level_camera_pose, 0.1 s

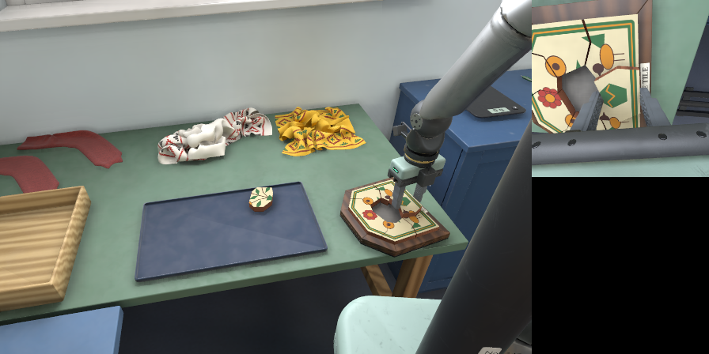R 319 603 638, 0 100 0, 94 0 34, 49. Base. Camera 650, -2 63 77, 100 3 0
R580651409500600500594500534049 B500500500

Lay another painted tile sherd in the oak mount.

R580652409500600500594500534039
